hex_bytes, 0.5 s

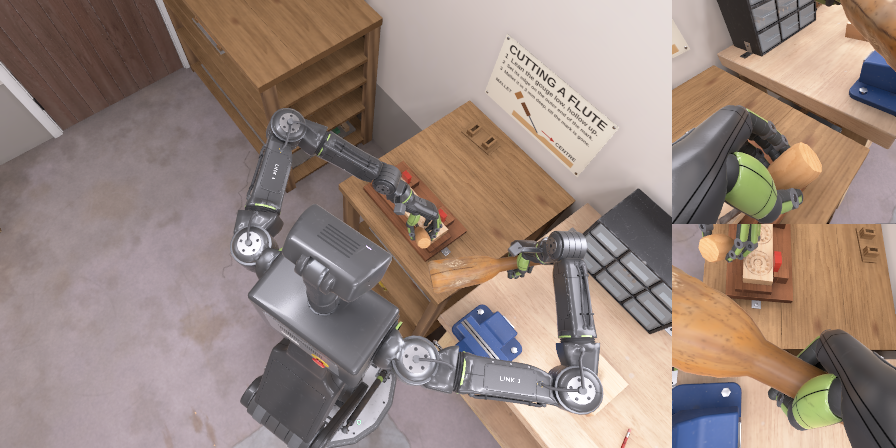R 428 1205 406, -11 90 -43, -11 41 90, 0, tips 14 46 120, 21 43 123, 4 44 123, -12 47 122, -27 47 108. L 222 1294 553, 4 89 -46, -100 0 -8, 32, tips 12 -19 124, 20 -67 126, 5 -67 125, -13 -64 120, -27 -62 109. Base. Camera 2278, -2 91 42, 100 2 0

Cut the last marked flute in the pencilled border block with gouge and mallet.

800800800800800800FFF8008008008008008008008008008008008008008008008007B57E7800800800D2A800800800800800800800800800800800800800800800800800800
